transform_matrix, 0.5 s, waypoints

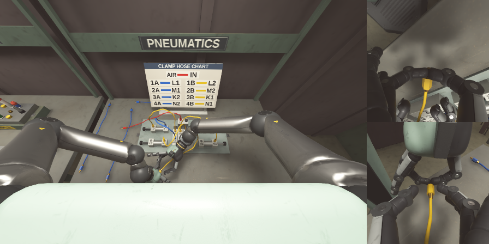R 269 112 123, -64 62 -45, 62 76 17, 30, tips 0 -25 145, 23 103 129, 0 23 147, -23 38 147. L 240 150 77, 12 -7 -99, 66 75 2, 0, tips 0 9 128, 23 -79 144, 0 -7 130, -23 -79 145. Base. Head 0 57. Camera 124 0 818, 54 0 -84, 0 -100 0
right matrix: -0.445 0.622 -0.644 0.269 0.169 0.765 0.622 0.112 0.879 0.168 -0.446 0.123; gripper: 0.030; thumb: 0.000 -0.025 0.145; index: 0.023 0.103 0.129; middle: 0.000 0.023 0.147; ring: -0.023 0.038 0.147
left matrix: -0.741 0.661 0.116 0.240 0.658 0.750 -0.074 0.150 -0.136 0.021 -0.990 0.077; gripper: 0.000; thumb: 0.000 0.009 0.128; index: 0.023 -0.079 0.144; middle: 0.000 -0.007 0.130; ring: -0.023 -0.079 0.145
base: 0.000 0.000 0.000
head: 0.000 0.999

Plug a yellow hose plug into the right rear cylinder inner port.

right matrix: -0.103 0.652 -0.751 0.267 0.561 0.662 0.497 0.130 0.821 -0.370 -0.434 0.090
left matrix: -0.741 0.661 0.116 0.240 0.657 0.750 -0.076 0.151 -0.137 0.020 -0.990 0.077; thumb: 0.000 -0.008 0.116; index: 0.023 -0.079 0.145; middle: 0.000 0.020 0.106
